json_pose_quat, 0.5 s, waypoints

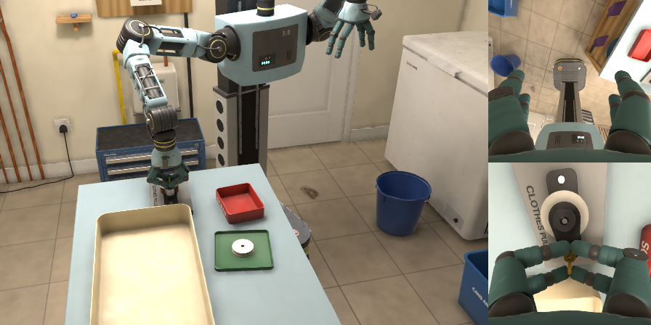R 349 -549 67, 0 0 -100, 47 88 1, 0, tips 19 -6 108, 19 8 109, -19 7 108, -19 -7 108. L 475 1 421, 0 0 -100, 0 -100 0, 112, tips 19 66 131, 19 -66 131, -19 -66 131, -19 66 131. Base. Camera 1460 -1008 859, -72 47 -52, 54 84 0
{"right": {"position": [0.349, -0.549, 0.067], "rotation": [0.002, 0.242, 0.970, 0.003], "gripper": 0.000, "thumb": [0.019, -0.006, 0.108], "index": [0.019, 0.008, 0.109], "middle": [-0.019, 0.007, 0.108], "ring": [-0.019, -0.007, 0.108]}, "left": {"position": [0.475, 0.001, 0.421], "rotation": [0.001, -1.000, 0.000, 0.001], "gripper": 0.112, "thumb": [0.019, 0.066, 0.131], "index": [0.019, -0.066, 0.131], "middle": [-0.019, -0.066, 0.131], "ring": [-0.019, 0.066, 0.131]}, "base": [0.000, 0.000, 0.000]}

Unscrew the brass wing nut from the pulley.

{"right": {"position": [0.349, -0.547, 0.067], "rotation": [0.000, 0.216, 0.976, 0.001], "gripper": 0.011, "thumb": [0.019, -0.016, 0.108], "index": [0.019, 0.017, 0.109], "middle": [-0.019, 0.016, 0.108], "ring": [-0.019, -0.017, 0.109]}, "left": {"position": [0.474, 0.002, 0.421], "rotation": [0.001, -1.000, 0.000, 0.000]}}
